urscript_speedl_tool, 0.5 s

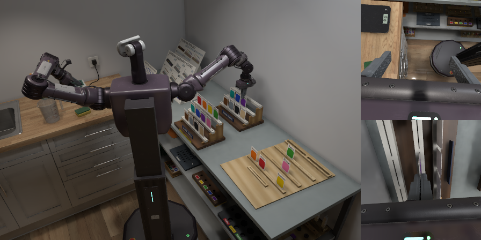R 365 997 1695, -5 100 -3, -89 -6 -46, 0. L -633 803 1555, 58 77 27, 42 0 -91, 110. Base. Camera 1162, -3 57 82, 100 5 0

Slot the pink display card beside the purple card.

speedl(in_tool([0.000, 0.000, -0.006, 0.00, 0.00, 0.00]), a=5) # right
rq_move(209) # right
speedl(in_tool([0.000, 0.000, 0.000, 0.00, 0.00, 0.00]), a=5) # left
rq_move(0) # left
set_base([0.000, 0.000, 0.000])
